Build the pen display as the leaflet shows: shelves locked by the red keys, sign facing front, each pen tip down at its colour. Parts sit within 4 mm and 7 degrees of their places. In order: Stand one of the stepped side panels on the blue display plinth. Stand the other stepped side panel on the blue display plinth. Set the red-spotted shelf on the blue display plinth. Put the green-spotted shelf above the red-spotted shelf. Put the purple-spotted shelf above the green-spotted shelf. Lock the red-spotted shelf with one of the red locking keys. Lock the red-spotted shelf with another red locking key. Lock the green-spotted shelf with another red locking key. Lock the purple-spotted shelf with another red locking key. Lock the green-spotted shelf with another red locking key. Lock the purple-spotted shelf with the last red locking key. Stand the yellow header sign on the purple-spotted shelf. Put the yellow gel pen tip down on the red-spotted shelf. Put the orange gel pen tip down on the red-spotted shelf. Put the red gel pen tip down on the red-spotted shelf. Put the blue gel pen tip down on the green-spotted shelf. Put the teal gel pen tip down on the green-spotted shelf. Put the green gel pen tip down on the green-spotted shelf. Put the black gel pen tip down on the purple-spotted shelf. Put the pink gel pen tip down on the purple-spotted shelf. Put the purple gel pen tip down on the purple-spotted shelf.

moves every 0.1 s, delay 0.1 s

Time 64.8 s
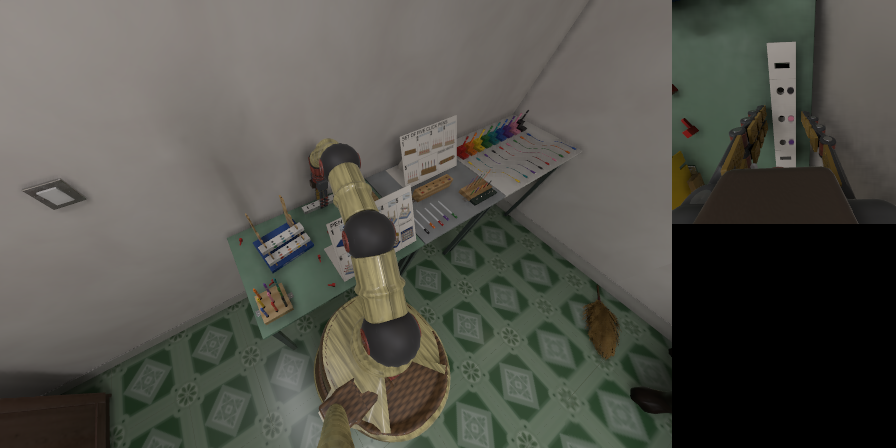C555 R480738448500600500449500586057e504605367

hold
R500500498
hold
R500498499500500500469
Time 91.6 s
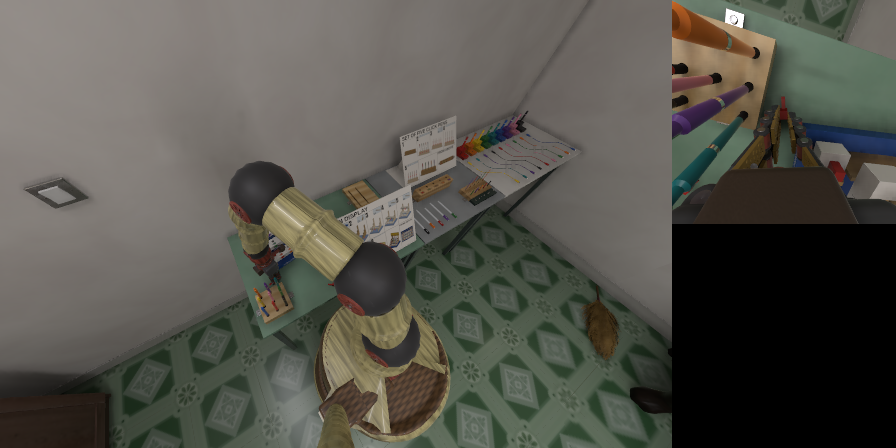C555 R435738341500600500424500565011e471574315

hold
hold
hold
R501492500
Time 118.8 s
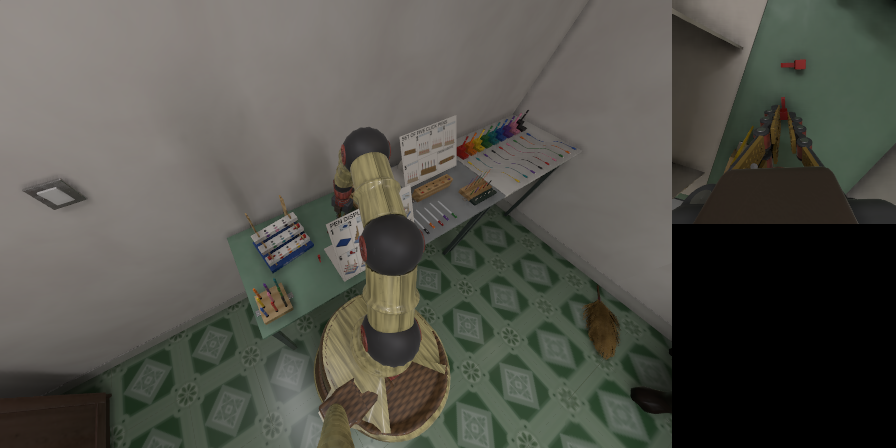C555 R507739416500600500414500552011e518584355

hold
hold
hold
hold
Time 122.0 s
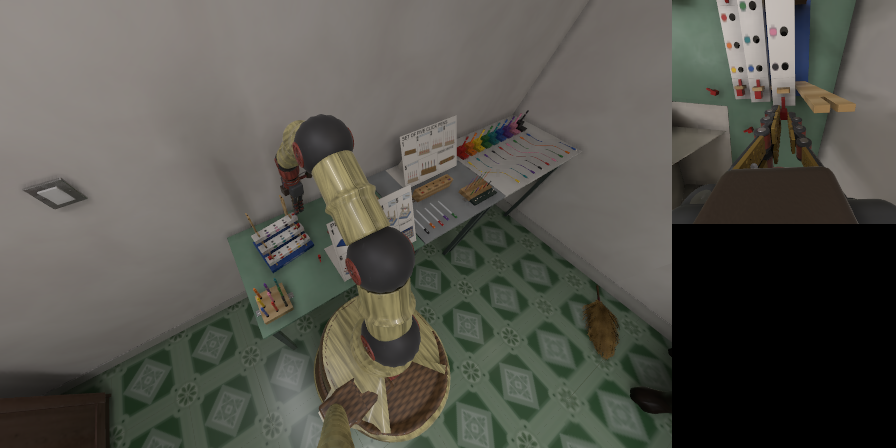C555 R457704409500600500437500578011e496567337

hold
hold
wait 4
R500499499
R499499498500499500500
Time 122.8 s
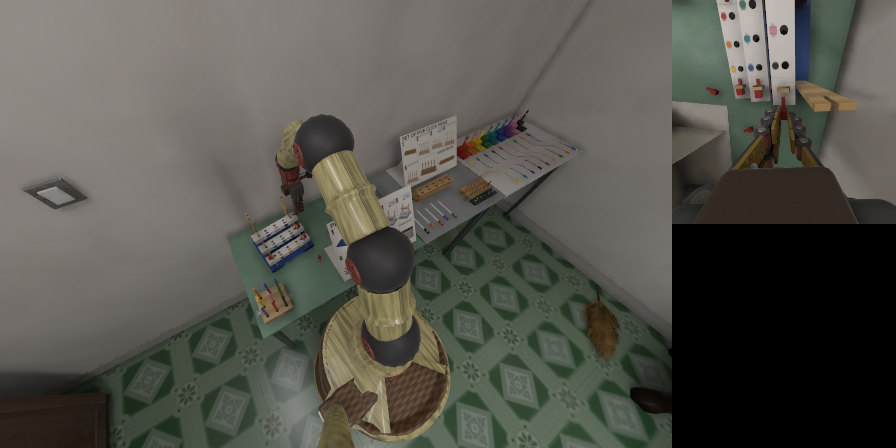C555 R457704409500600500437500578011e496567337

R498500498
R497500497500499500500
R496500496
R496499496
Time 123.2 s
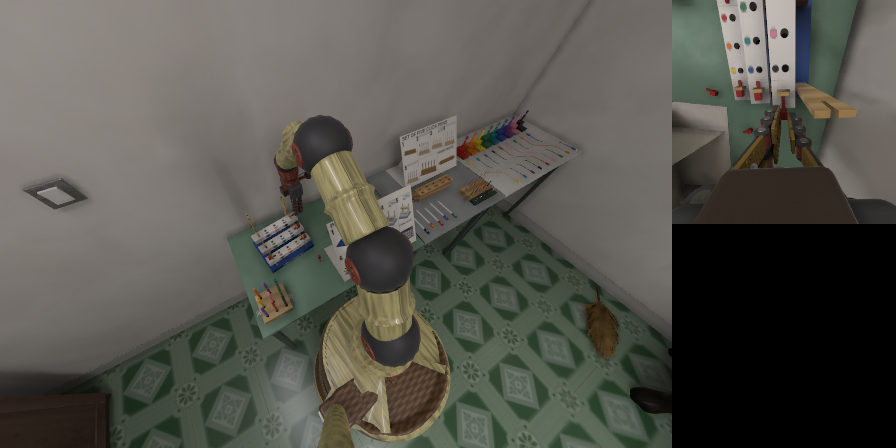C555 R456704408500600500436500577011e495568337

R496498496
R496498496
R497498496
R498498496
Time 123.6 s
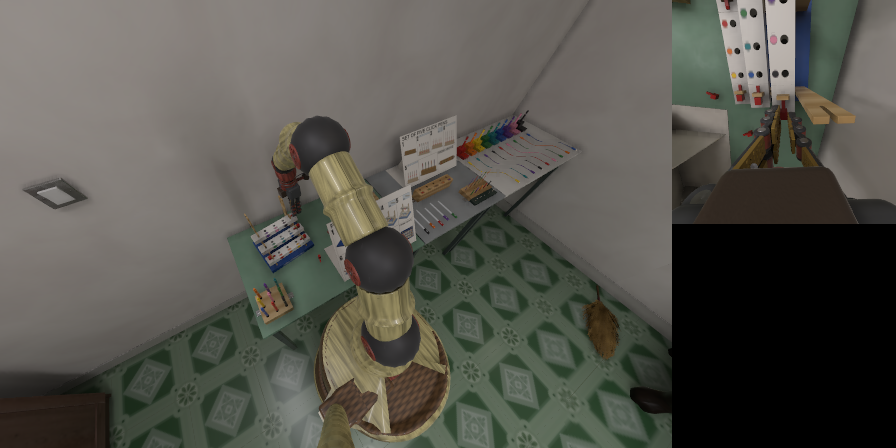C555 R454704407500600500436500577011e495568336

hold
hold
R500497499
hold
hold
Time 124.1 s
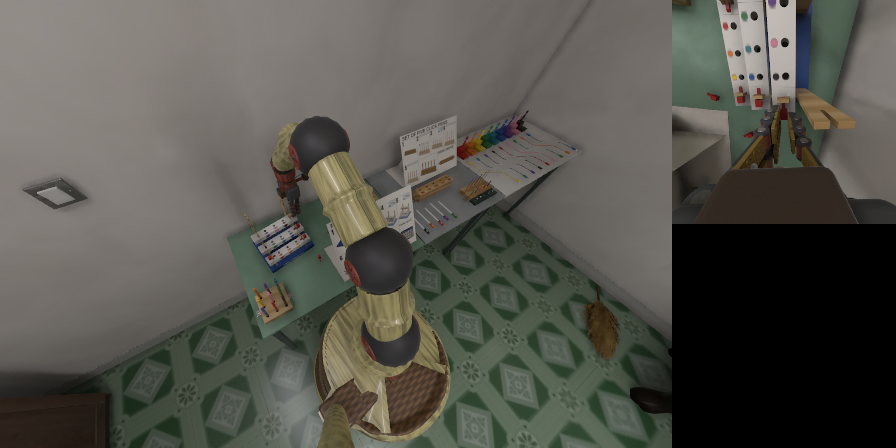C555 R454704406500600500436500577011e494567336

R500498499500500501510
R500498499500500501507
hold
hold
hold
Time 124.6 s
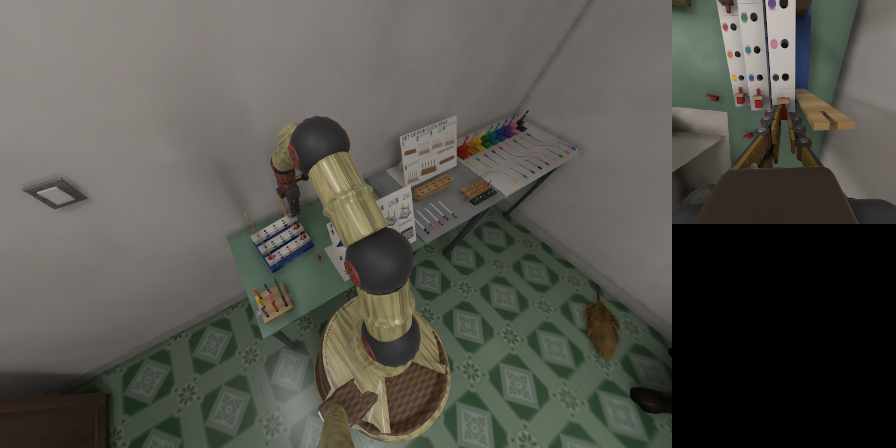C555 R453704406500600500436500577013e495567336

hold
hold
hold
R502498500
R503498501
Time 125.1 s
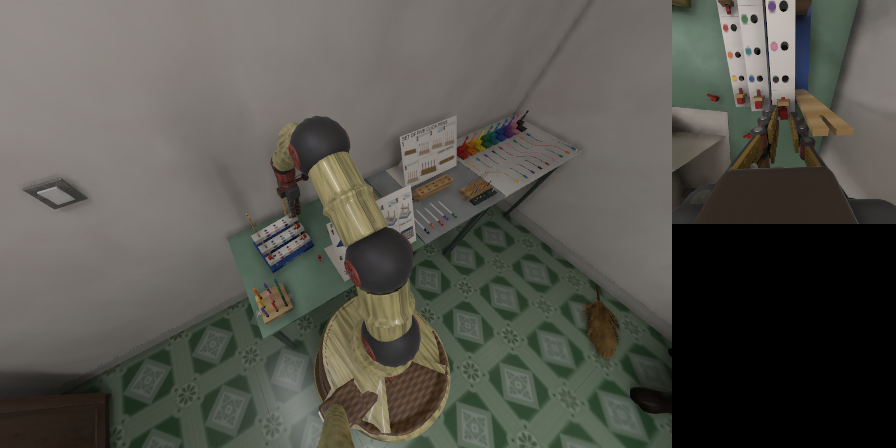C555 R454704406500600500436500577018e495567336

R504498502
R504498502
R505498502
R506498501
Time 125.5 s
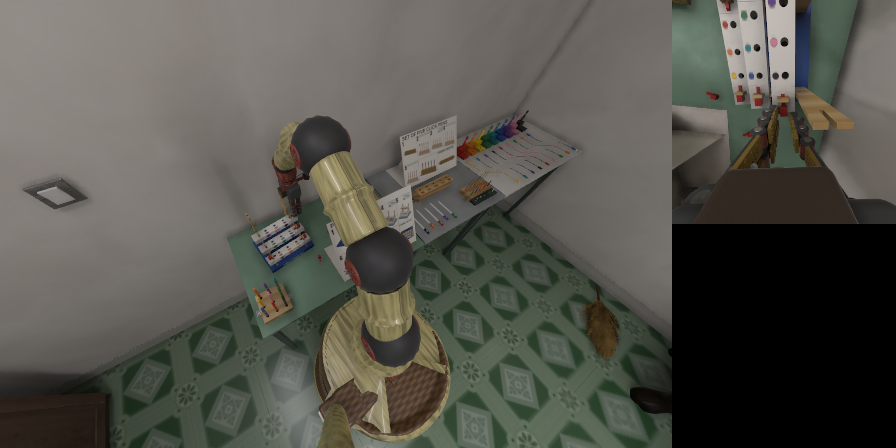C555 R455704407500600500436500577018e495567337

R506499499
R505499496
R504498495
R504498495
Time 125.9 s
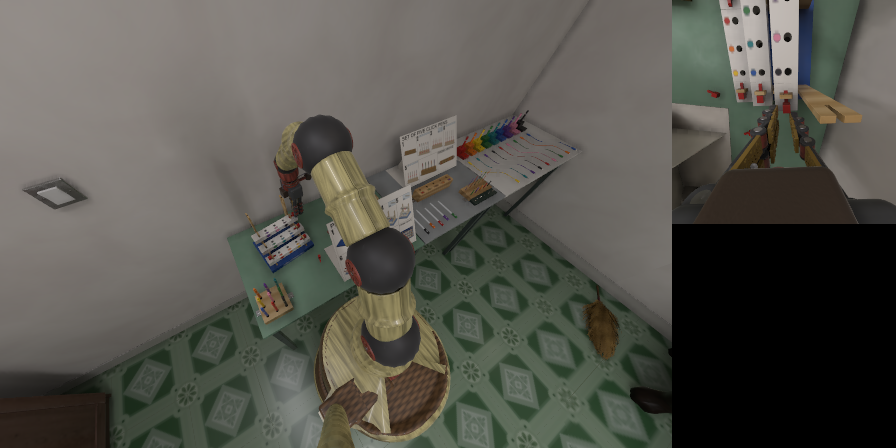C555 R456704407500600500436500577018e496567336

R503498495
R500499495
R497498495
R497499495
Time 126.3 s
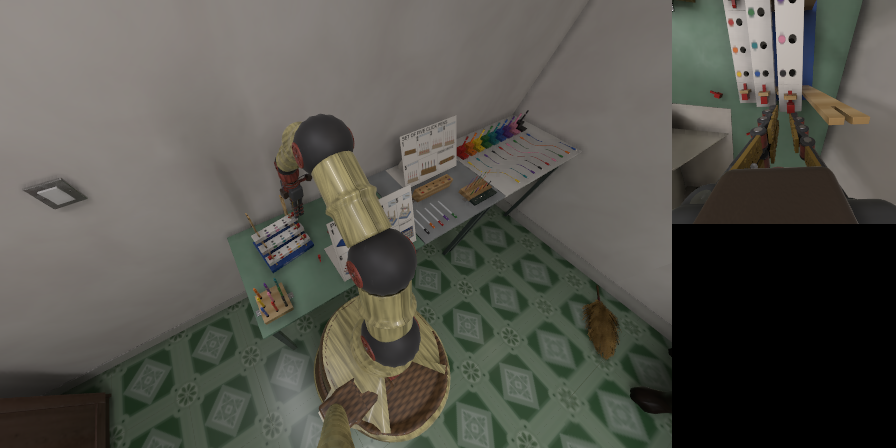C555 R456704405500600500436500577018e496566335

R497499496
R498499496
R499498498
hold
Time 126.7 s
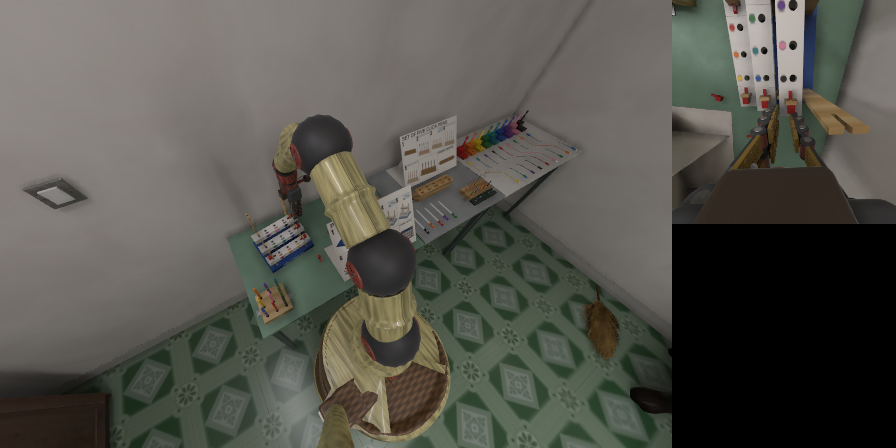C555 R455704404500600500436500577018e496566335

R501497500
R502497500
hold
R502498500
hold
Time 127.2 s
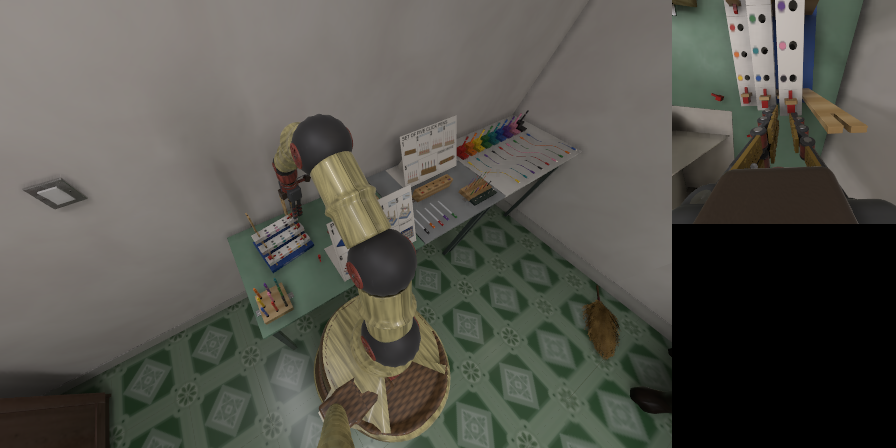C555 R456704404500600500436500577018e496566335

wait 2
R501493499
R501487499
R503484499
R506488499500501500508
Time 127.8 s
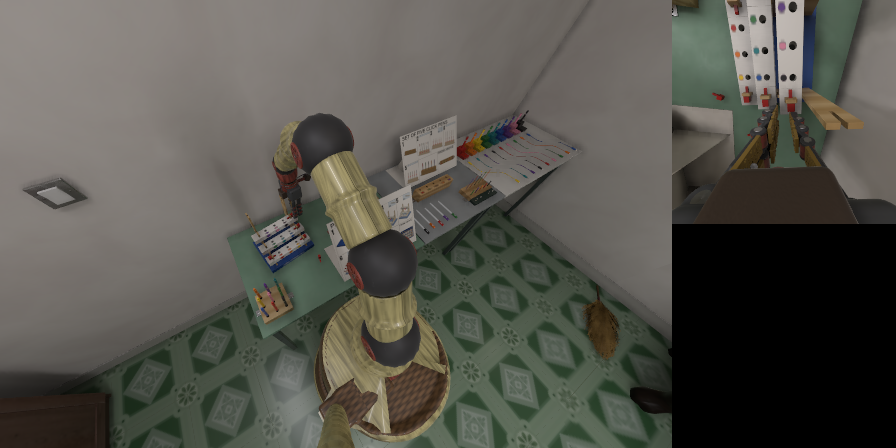C555 R456701404500600500436500577018e497564333

R510497500500507500500
R514506500500515500500
R521518499499523500500
R528525499500529500500
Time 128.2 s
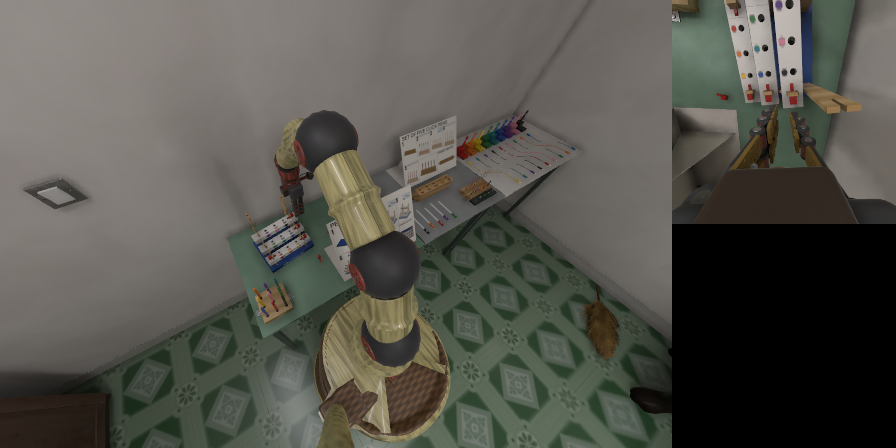C555 R460701404500600500447500585025e499564334

R535532499500534500500
R539534499500537500500
R541537498500539500500
R539535499500538500500
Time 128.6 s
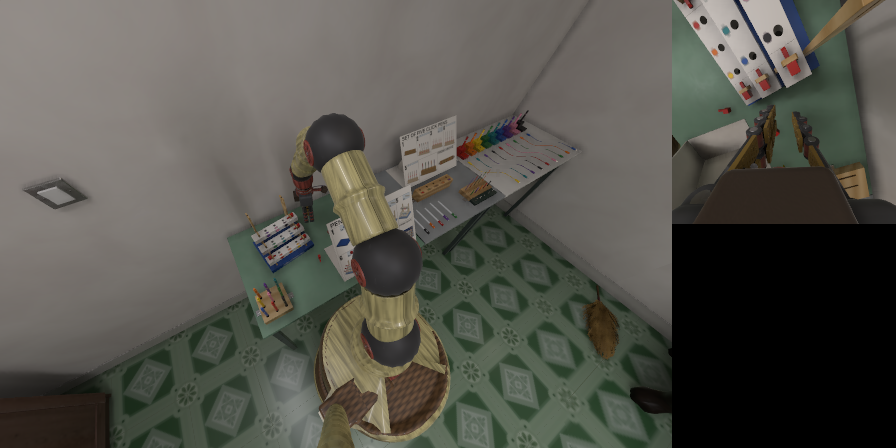C555 R473715404500600499492500600026e503569340

R535532499500534500500
R531528499500530500500
R525522498501525499500
R519516499501519499500
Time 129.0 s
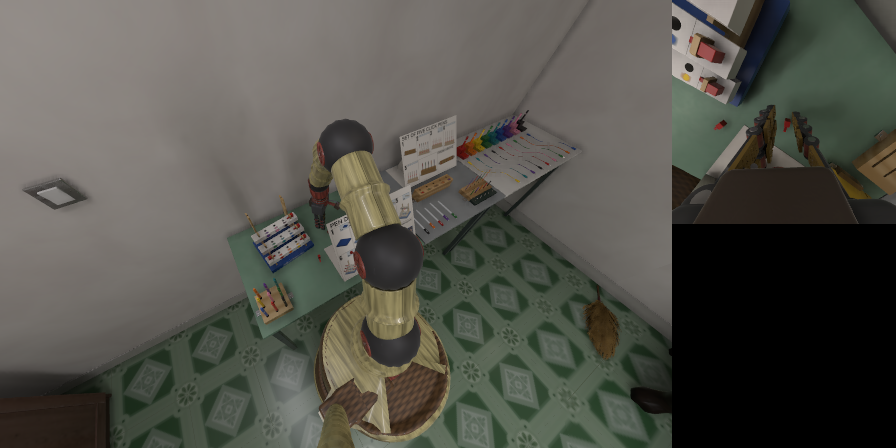C555 R487728404499600499538501593026e508575345

R513510498500513500500
R508506499500508500500
R503502499
hold
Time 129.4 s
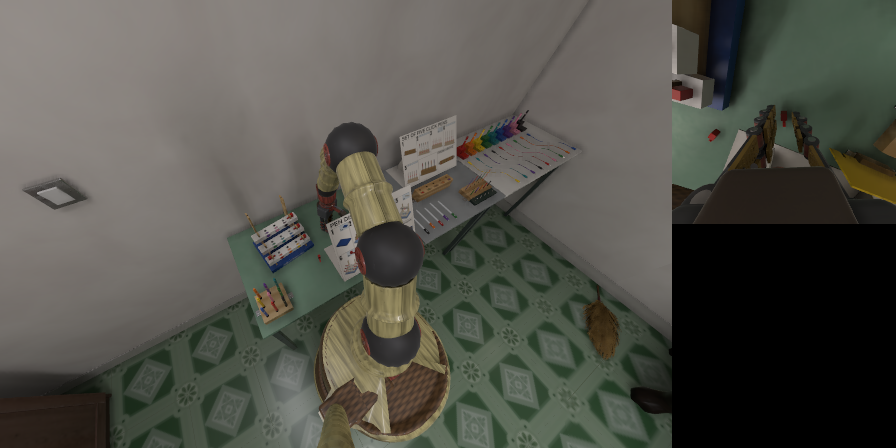C555 R491733404499600500553501585026e509577347

R500498499
hold
hold
hold
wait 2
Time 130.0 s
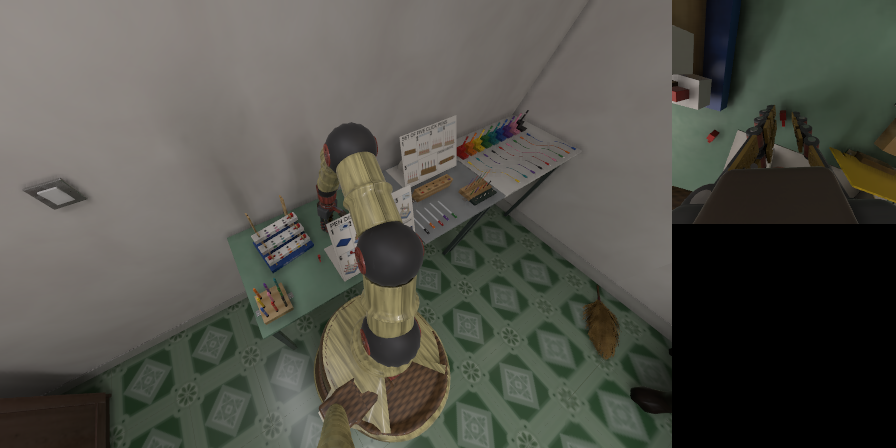C555 R491733404500600500553500585026e509577347

R499498498
hold
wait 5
R500505499
R500511499
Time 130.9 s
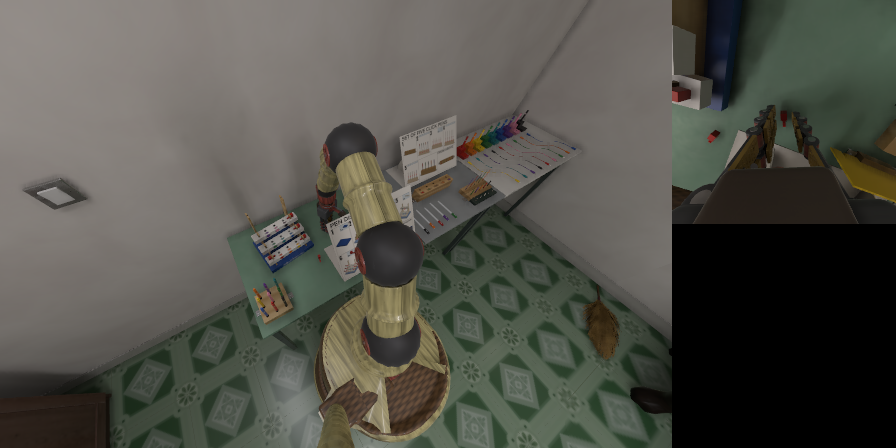C555 R491733404500600500553500585026e509577347

R499514499
R499511500
R499506499
hold
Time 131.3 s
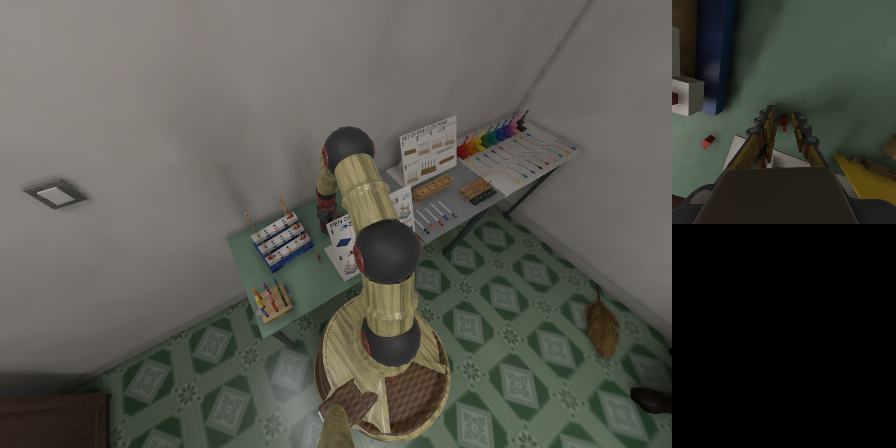C555 R491738404500600500553500585026e508581349

hold
R500498499500500500474
hold
hold
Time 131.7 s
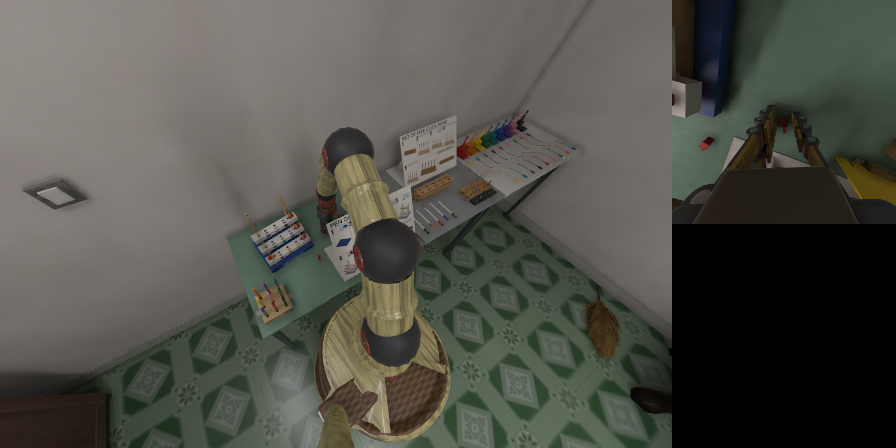C555 R491738404500600500553500585026e508581349

hold
hold
hold
hold
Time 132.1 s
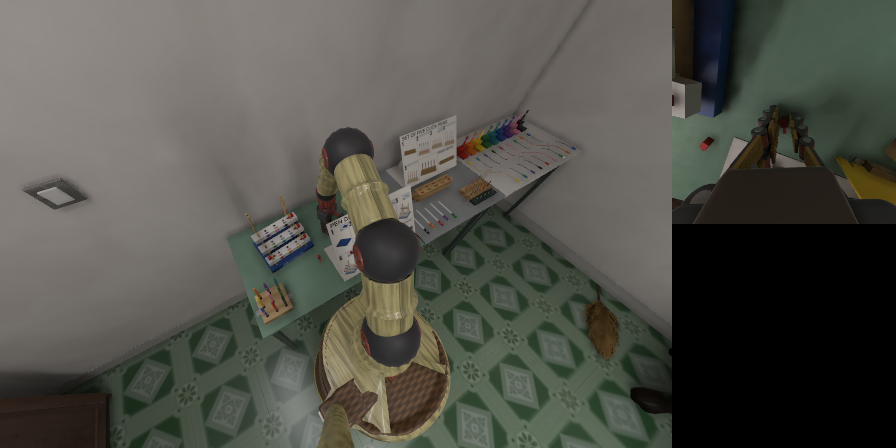C555 R491738404500600500553500585012e508581349

hold
hold
hold
hold
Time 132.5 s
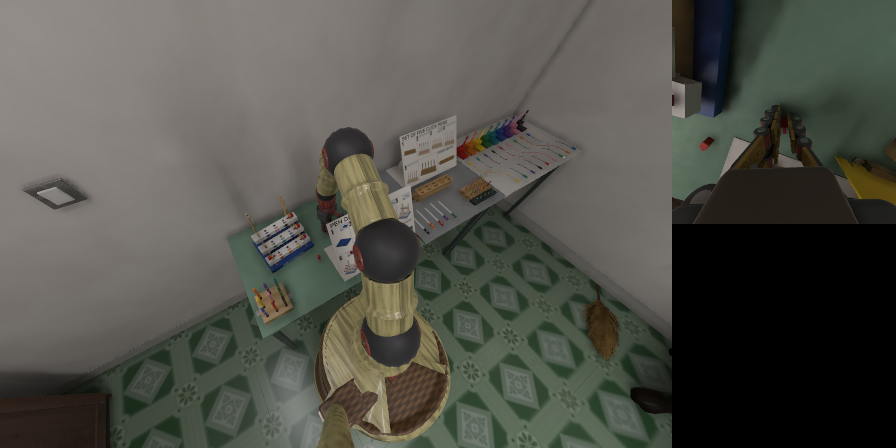C555 R491738404500600500553500585011e508581349

hold
R500492498
R500483498
R496469495
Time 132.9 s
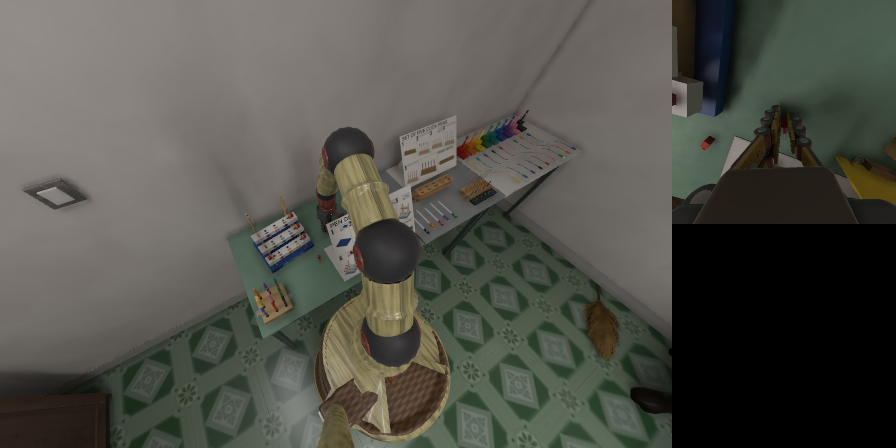C555 R491736403500600500553500585011e508579348

R491459491500499500500
R484460485500495500500
R478467480500489500500
R470475473500483500500
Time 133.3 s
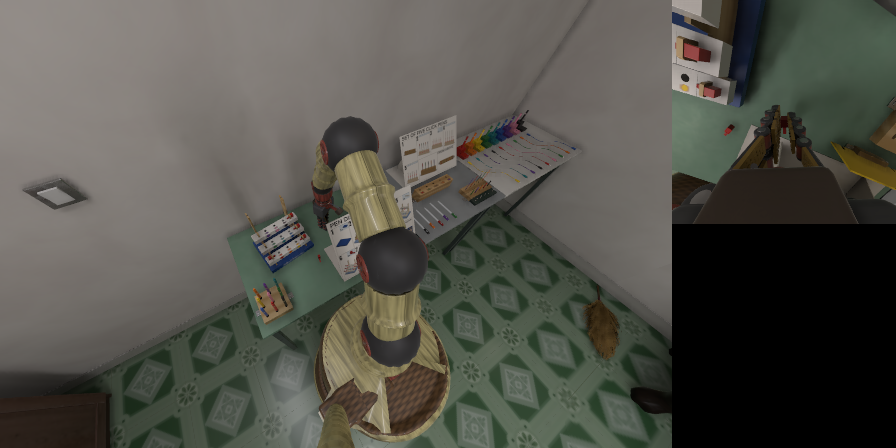C555 R485722399500600501547500588011e507568339

R463478468499480500500
R459481463499480500500
R457482463499480500500
R457482463499480500500
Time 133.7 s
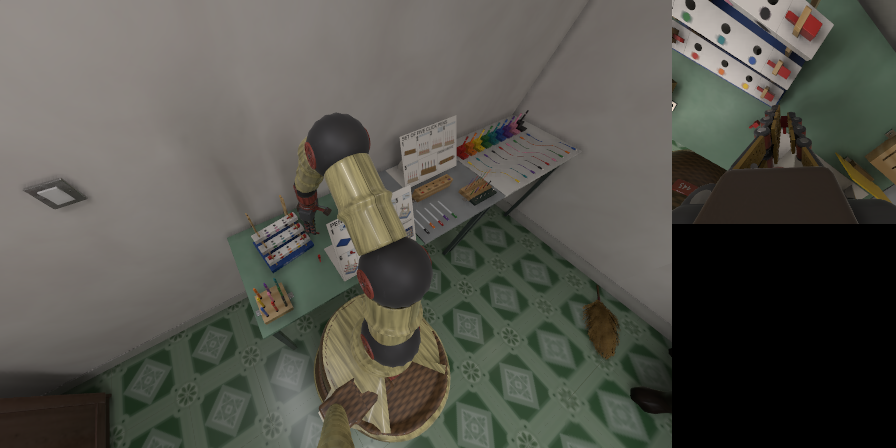C555 R470714385500600501521499598011e501562329

R456482465499479501500
R455484467499478501500
R452485471500477501500
R449487475500476501500
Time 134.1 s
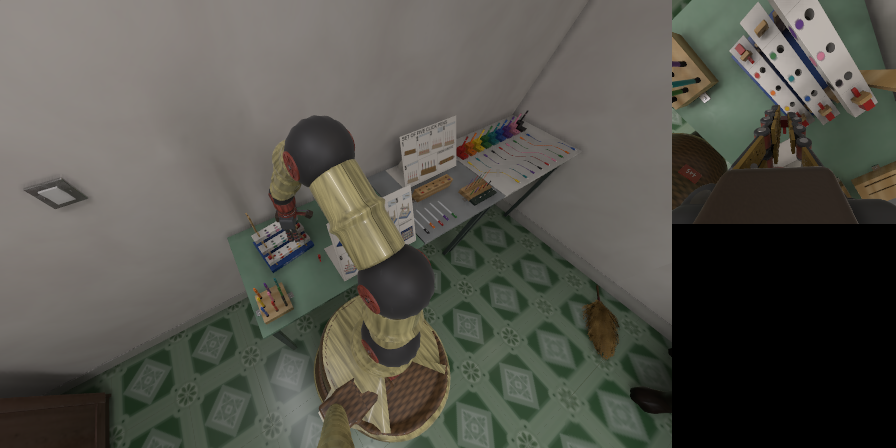C555 R452708373500600501491499600011e494558319

R448488478499475501500
R448489482499475500500
R450491485499475501500
R456493488500477501500
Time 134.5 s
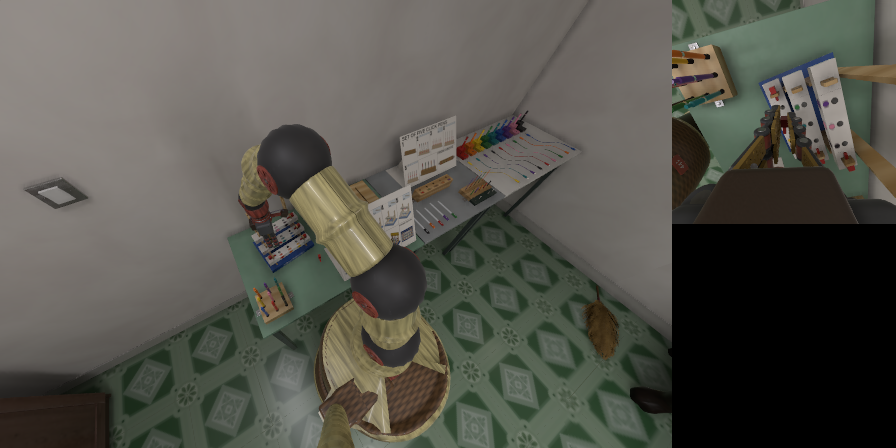C555 R431704365501600500458500591011e485559315

R465496491500479501500
R475500493500484501500
R482505495499490501500
R488513496500495501500
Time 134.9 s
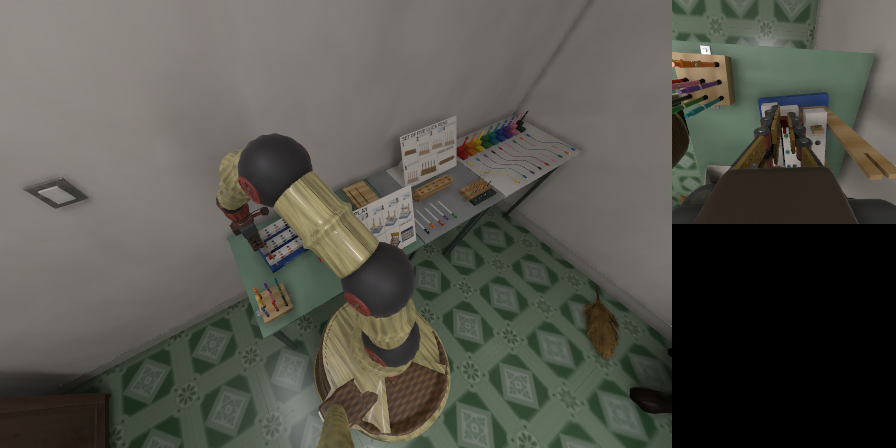C555 R420704362501600500438500579011e479562315

R491518498
R496517498
R499512499
hold
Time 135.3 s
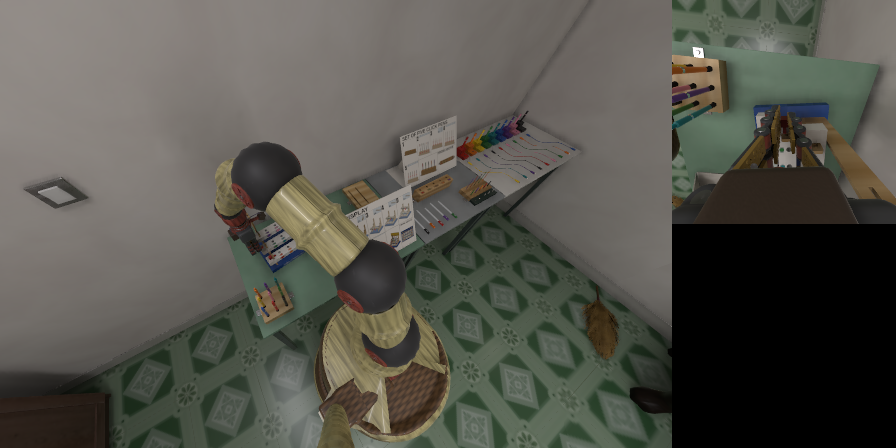C555 R417711361500600500437500578011e475566316

R502501500
hold
hold
hold
hold
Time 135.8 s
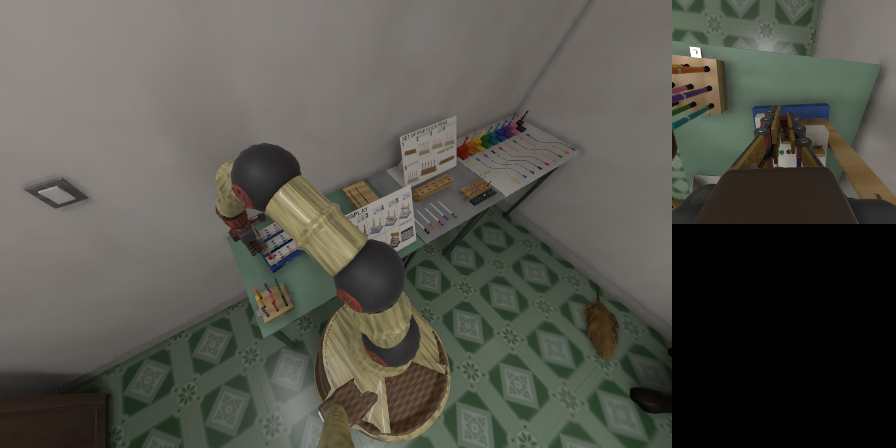C555 R417712361500600500437500578011e475567316

hold
R502498500
hold
R502498500
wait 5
R502498500
R502499501
R503500503
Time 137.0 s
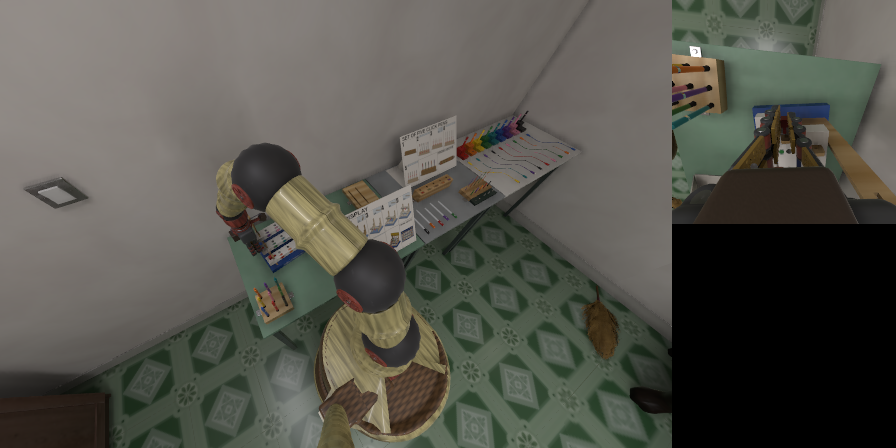C555 R417712362500600500437500578011e475567316

R504500504
R504499504
R505499504
R506499503
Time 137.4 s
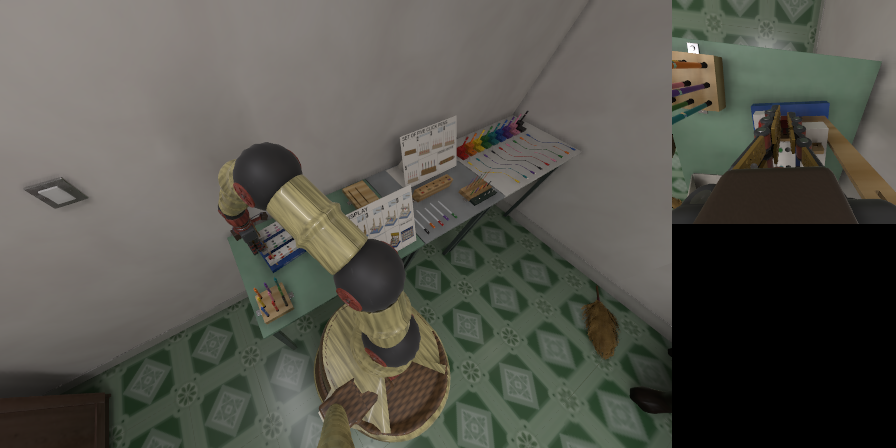C555 R418713363500600500437500578011e475567317

R507498503
R506498503
R505498503
hold
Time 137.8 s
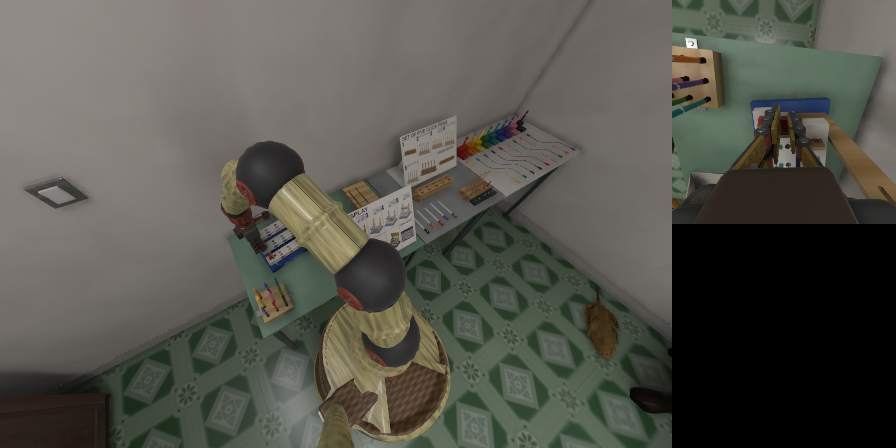C555 R420713365500600500437500578011e476567318

hold
R501498500
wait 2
R502498500500500500510
R502498500500500500507
hold
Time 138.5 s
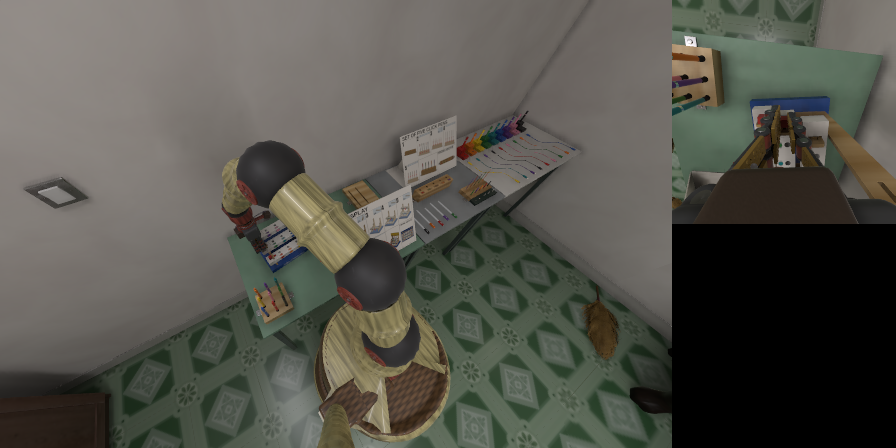C555 R420713365500600500437500578011e476567318

hold
R501498499
hold
hold
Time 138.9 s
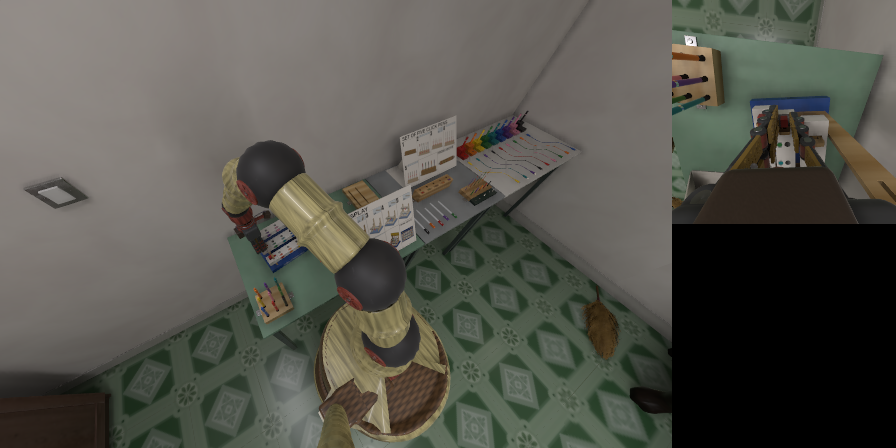C555 R420713365500600500437500578018e476567318

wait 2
R500498499
R499498497
R497498496
R498499496
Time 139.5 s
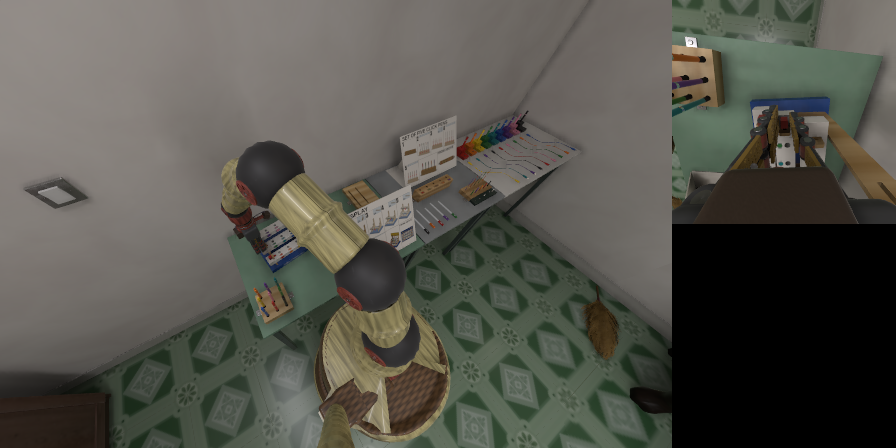C555 R420713364500600500437500578018e476567318

R498498496
R501498495
R503498495
R505499495
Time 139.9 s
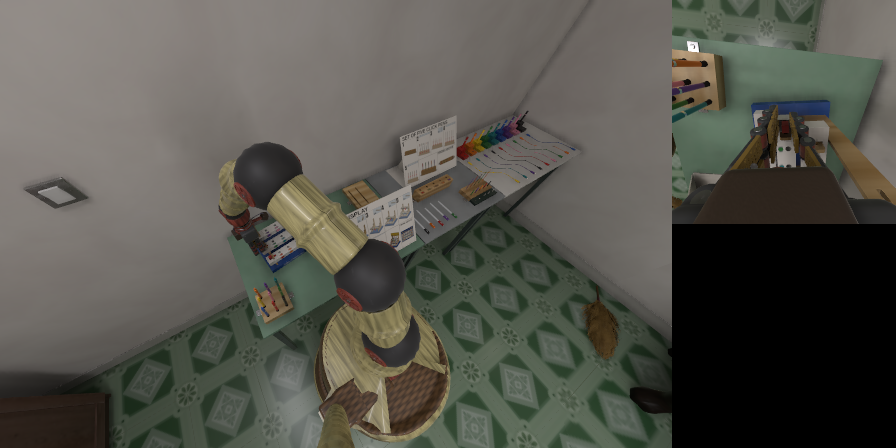C555 R419713363500600500437500578018e476567317

R505499496
R505498497
R505498500
R506498502
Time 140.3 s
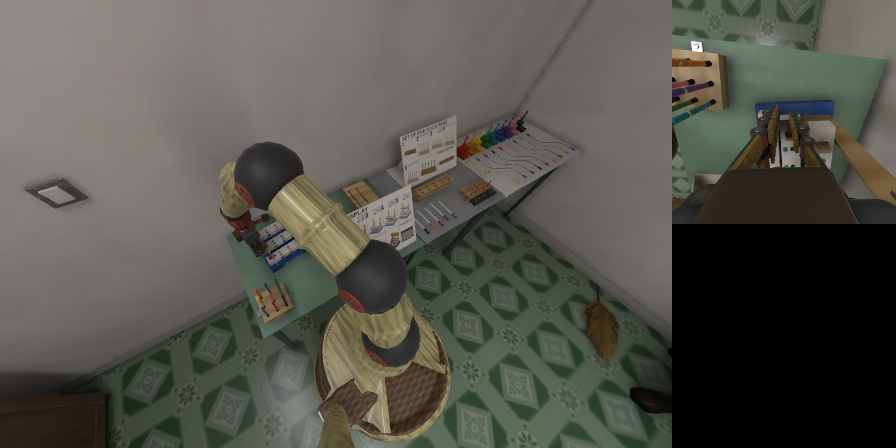C555 R420713361500600500437500578018e476566316

R506498503
R506498503
R505498503
hold
